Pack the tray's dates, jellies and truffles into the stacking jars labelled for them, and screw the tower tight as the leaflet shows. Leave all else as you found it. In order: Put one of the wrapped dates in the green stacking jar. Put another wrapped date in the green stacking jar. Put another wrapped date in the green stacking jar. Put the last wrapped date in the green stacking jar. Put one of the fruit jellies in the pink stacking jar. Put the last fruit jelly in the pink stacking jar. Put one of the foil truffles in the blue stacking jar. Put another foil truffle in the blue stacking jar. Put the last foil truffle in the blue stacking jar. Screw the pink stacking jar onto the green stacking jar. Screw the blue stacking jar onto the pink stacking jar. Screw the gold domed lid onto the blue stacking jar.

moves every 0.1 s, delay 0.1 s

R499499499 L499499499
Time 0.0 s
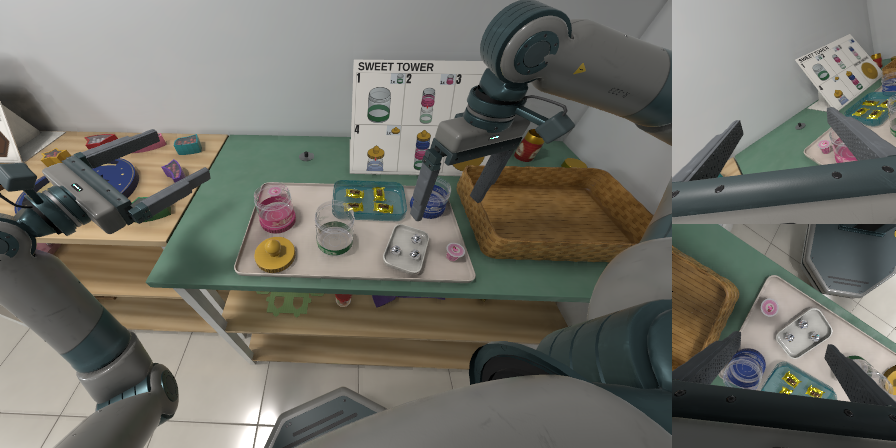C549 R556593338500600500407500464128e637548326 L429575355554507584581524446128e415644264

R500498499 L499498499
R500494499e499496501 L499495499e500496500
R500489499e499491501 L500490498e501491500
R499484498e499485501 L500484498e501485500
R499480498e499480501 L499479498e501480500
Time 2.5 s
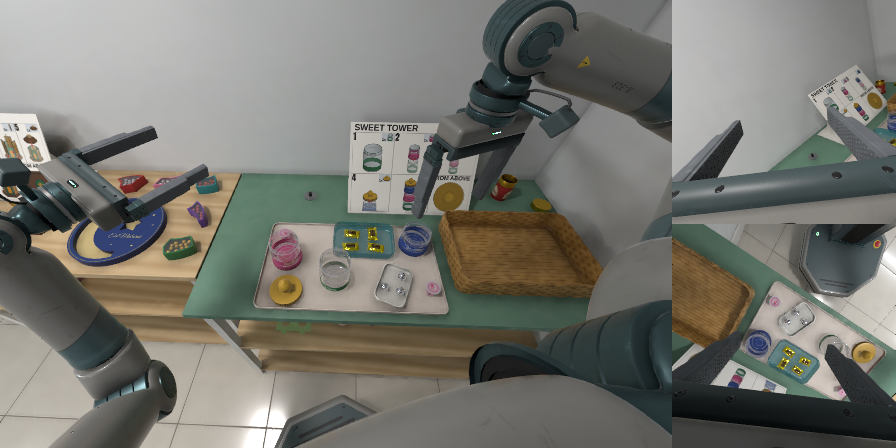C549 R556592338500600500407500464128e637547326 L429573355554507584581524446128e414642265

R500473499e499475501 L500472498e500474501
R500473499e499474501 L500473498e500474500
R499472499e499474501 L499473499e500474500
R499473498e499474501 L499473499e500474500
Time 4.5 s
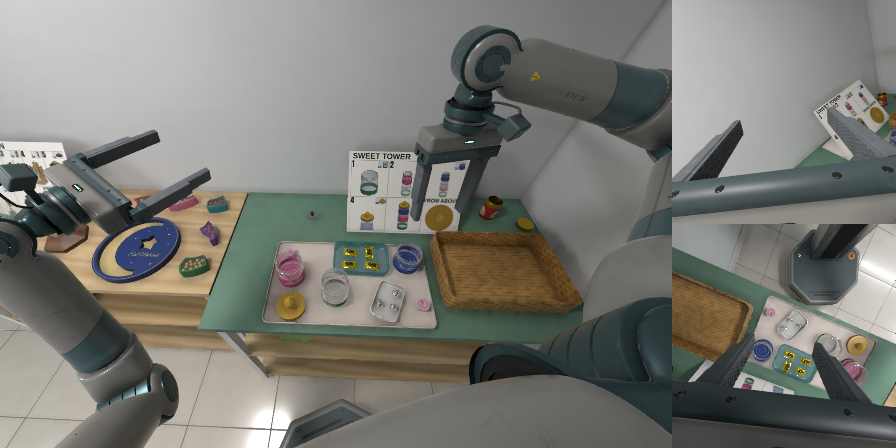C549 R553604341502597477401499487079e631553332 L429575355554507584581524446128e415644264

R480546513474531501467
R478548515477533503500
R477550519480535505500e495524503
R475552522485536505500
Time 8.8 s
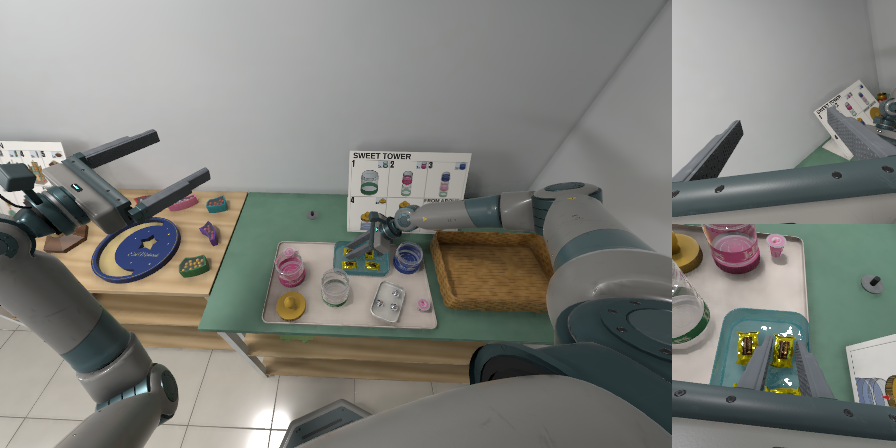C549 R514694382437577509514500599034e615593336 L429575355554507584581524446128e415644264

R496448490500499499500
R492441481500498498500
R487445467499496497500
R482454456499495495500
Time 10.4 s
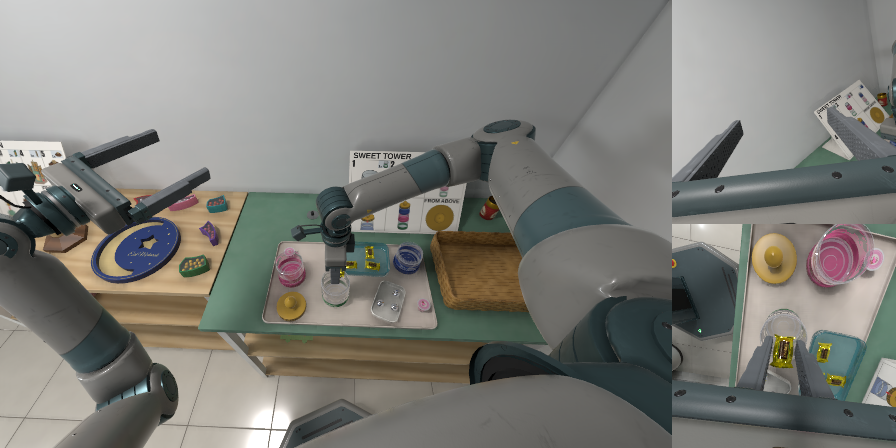C549 R502666342500600501499499600034e582575357 L429575355554507584581524446128e415644264

hold
R499511499
R499523500
R500534499
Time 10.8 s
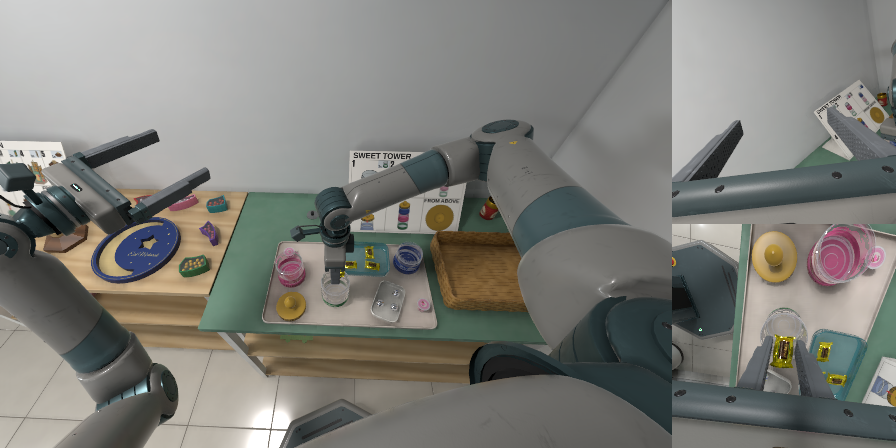C549 R502668342501600500499500600034e581577356 L429575355554507584581524446128e415644264

R500536500
R501532499
R501525499e496513497
R501514499
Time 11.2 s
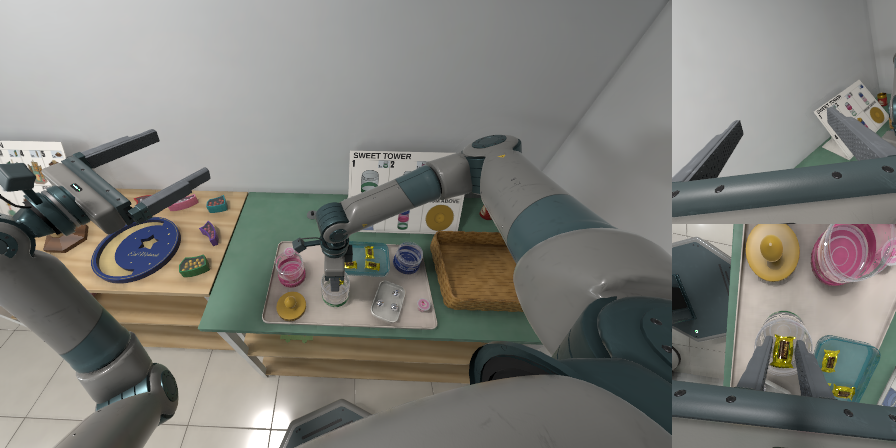C549 R502678342501600500499500600034e580583355 L429575355554507584581524446128e415644264

R500506499500500501510
R500501499500500500506
hold
hold
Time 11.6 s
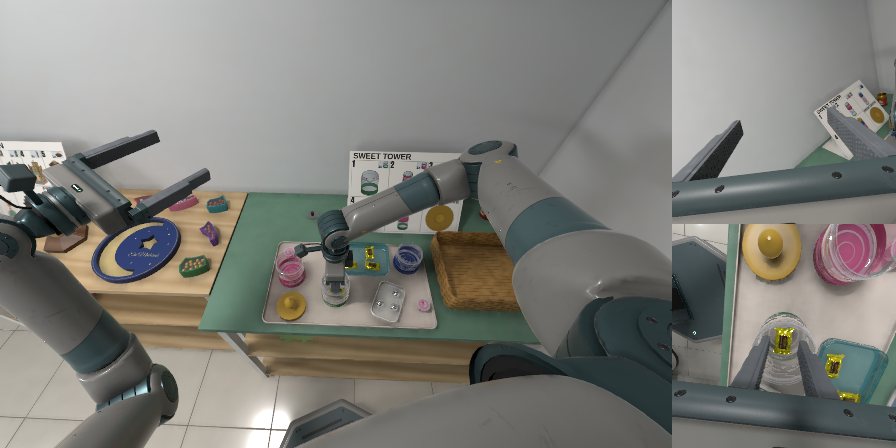C549 R502683342500600500499500600040e580585355 L429575355554507584581524446128e415644264

hold
hold
hold
hold
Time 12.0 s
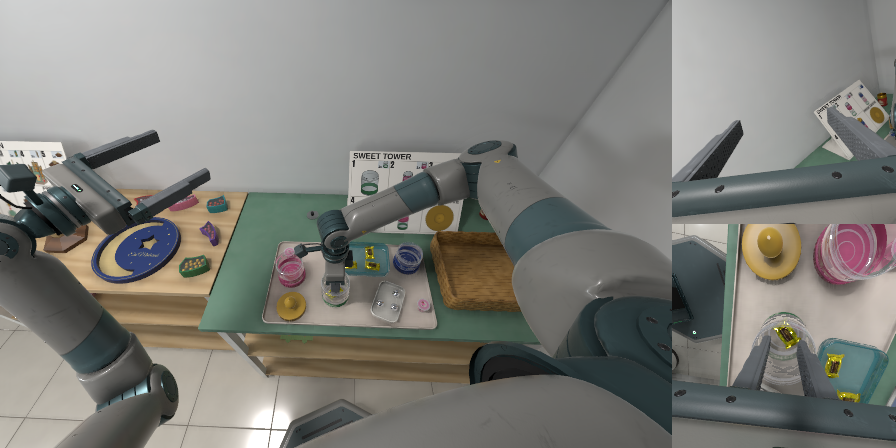C549 R502683342501600500499500600040e580584355 L429575355554507584581524446128e415644263

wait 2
R500481499
R501462499500500501500
R501443502500500503500
R504440505500500506500e524462502
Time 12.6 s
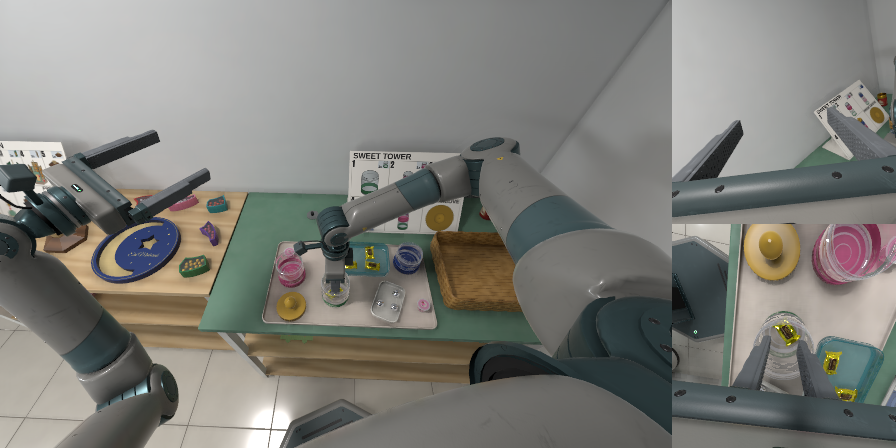C549 R502675342500600500499500600040e583579355 L429575355554507584581524446128e415644263

R510453517499499516500e552466490
R516473529499498526500e580481473
R522500538498498534500e593503457
R524520541499498536511e582515453
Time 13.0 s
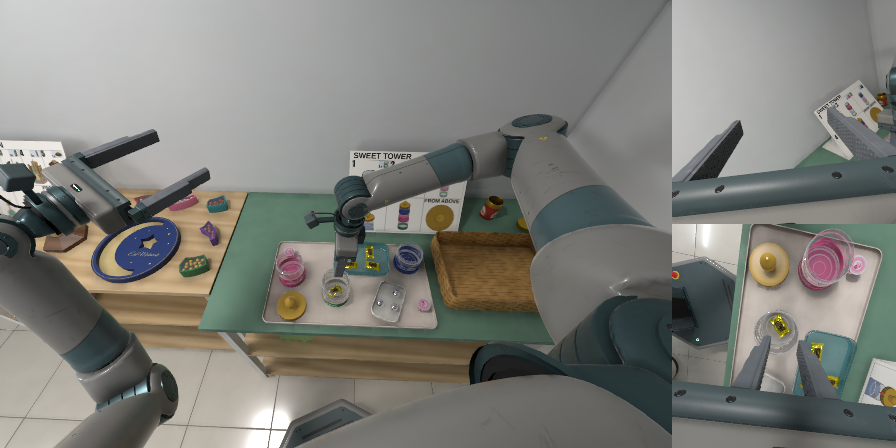C549 R505661347485599500498500600040e597570353 L429575355554507584581524446128e416644264

R525535540500498532500
R523542537500498526500
R519544532501499519500
R517544527501499514500
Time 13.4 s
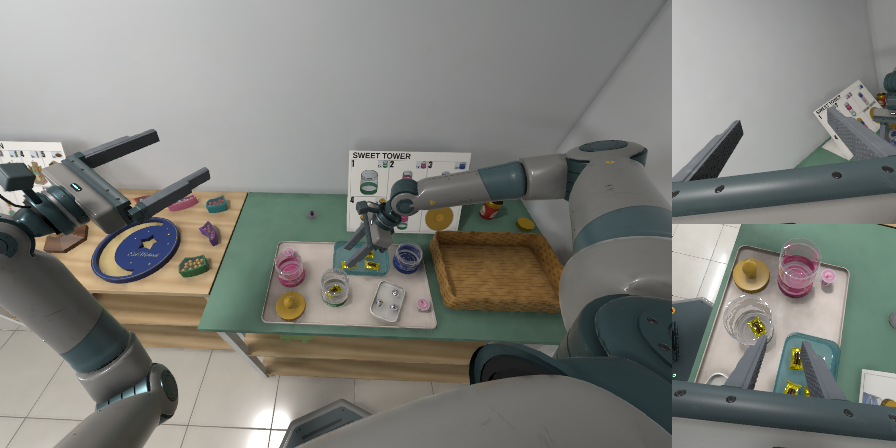C549 R512670360449586496495501600051e619576339 L429574355554507584581524446128e414644264

R514538520
R510529513501500505500
R505517506501500502500
R503508502
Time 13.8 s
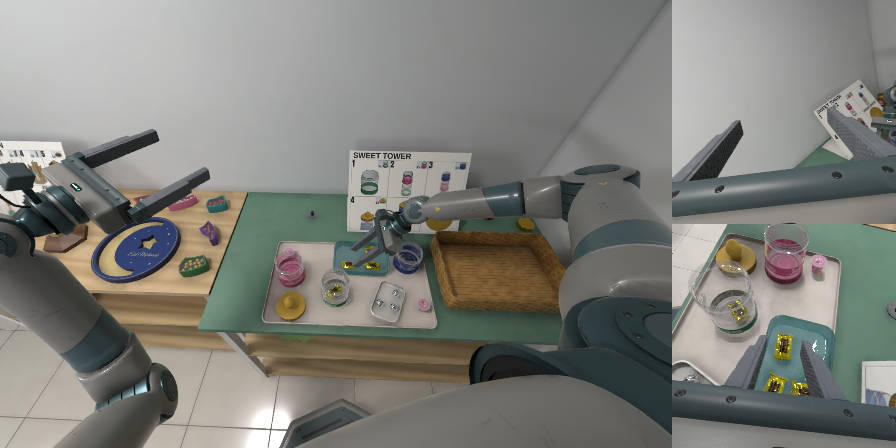C549 R517683368438579496494500600051e621585335 L429575355554507584581524446128e415644264

hold
hold
hold
R493505499500502500492
R487512499500503500500
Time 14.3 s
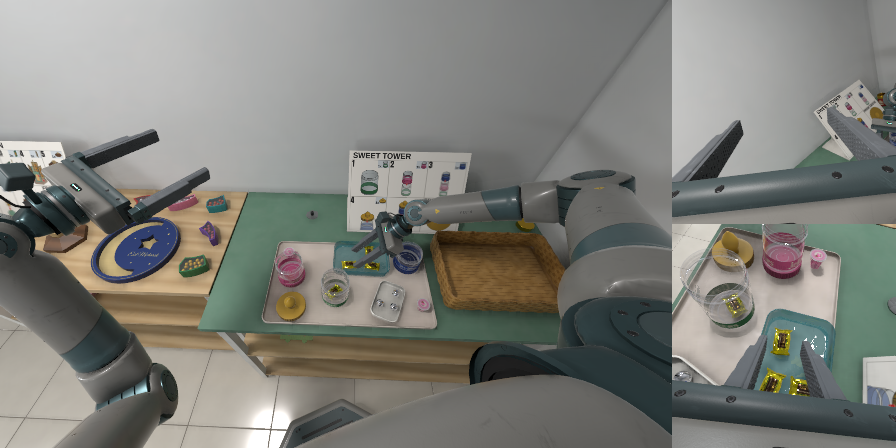C549 R518686369438578496494500600051e621587334 L429575355554507584581524446128e415644264

R484517498
R486517498
R490515497
R492512497
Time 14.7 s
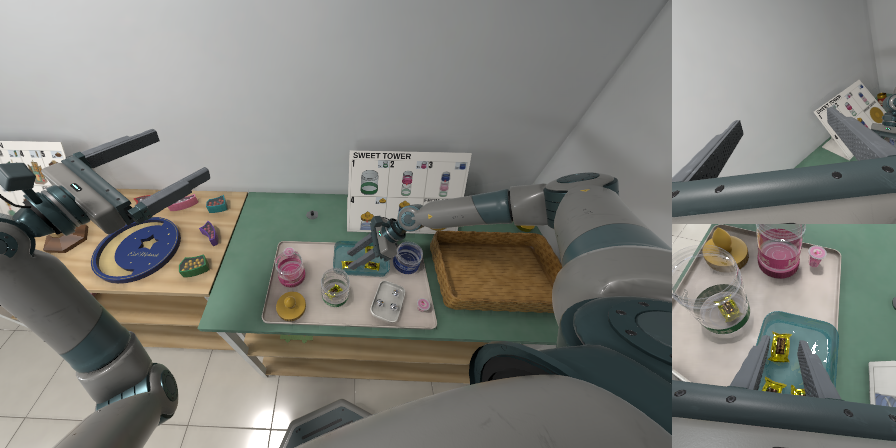C549 R514691369438578497496500600043e616591336 L429575355554507584581524446128e415644264

R495507498
R497503498500501500486
hold
hold
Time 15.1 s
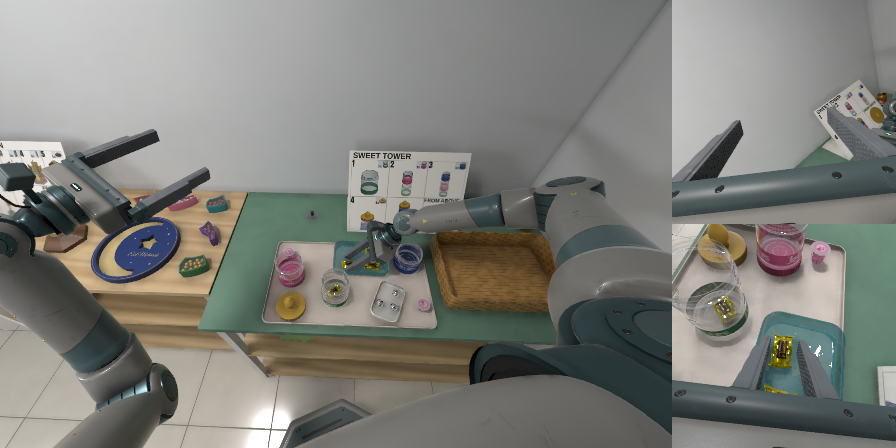C549 R512694369438578498497500600034e615592337 L429575355554507584581524446128e415644264

hold
R499496498500500499493
R497481498500502499504
R493464498500504498500e502473509
